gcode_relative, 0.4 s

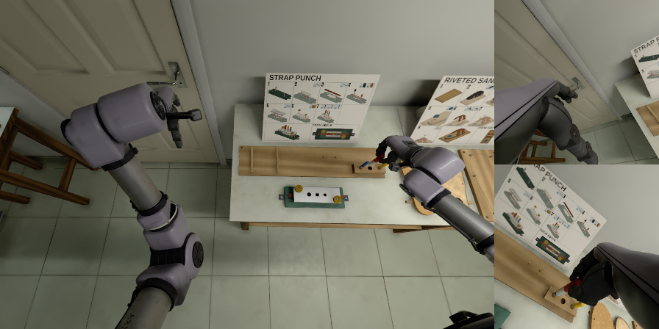R 400 -532 208, 1 0 -100, 96 -27 1, 8, tips 15 35 124, 21 57 126, 5 58 125, -12 41 57, -27 39 52. L 545 85 439, 0 1 -100, -100 1 0, 96, tips 15 12 123, 26 -105 124, 5 -106 125, -16 -106 122, -40 -102 103. Base. Camera 214 -14 918, 35 -9 -93, -24 -97 0

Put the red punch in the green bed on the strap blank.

T1 G91 G1 X-15.8 Y91.6 Z-8.7 A-0.2 B0.4 C0.3 S0.0
T1 M100 (ring) -0.1 1.0 -1.0
T1 M100 (little) -0.2 0.7 -1.1
